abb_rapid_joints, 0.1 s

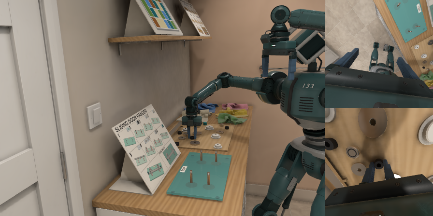R joints 108 77 -125 97 -88 72 -30, 412 -458 24, 1 0 -100, -75 66 0, 25. L joints 156 26 -123 83 -35 102 -134, 389 148 434, 0 0 -100, 0 -100 0, 110. Torso joints 383. Base. Camera 1169 910 570, -38 -90 -23, -92 40 -5
T_ROB_R: MoveAbsJ [107.7,77.5,-124.6,96.9,-88.1,72.0,-30.5], vmax, fine, tool0;
T_ROB_R: g_MoveTo 24.8;
T_ROB_L: MoveAbsJ [155.7,25.6,-122.9,83.2,-34.9,101.7,-134.3], vmax, fine, tool0;
T_ROB_L: g_MoveTo 110.0;
Set_torso [383.0];
Set_base [0.0,0.0,0.0];

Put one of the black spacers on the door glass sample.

T_ROB_R: MoveAbsJ [108.2,77.7,-124.3,97.1,-88.1,72.8,-30.5], vmax, fine, tool0;
T_ROB_R: g_MoveTo 15.3;
